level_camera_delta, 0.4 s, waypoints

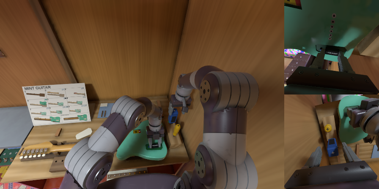R 197 555 429, 0 100 1, -99 0 -10, 66. L 75 714 310, 3 93 -36, 99 1 10, 43. Base. Camera 809, 0 70 72, 100 0 0

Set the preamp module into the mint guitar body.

R500500500499500500500 L500510500500501500492 B500500500
